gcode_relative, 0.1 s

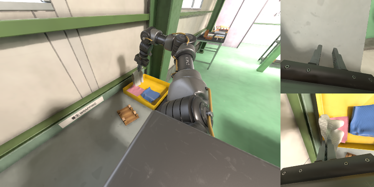R 499 -691 236, 32 -1 -95, -95 -3 -32, 3. L 394 387 182, 0 0 -100, 47 88 0, 31. Base. Head -58 42. Camera 95 -71 624, 39 -63 -67, -85 -53 0

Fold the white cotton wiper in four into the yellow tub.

T1 G91 G1 X0.5 Y-14.0 Z-4.6 A0.2 B-0.6 C-0.6 S0.7
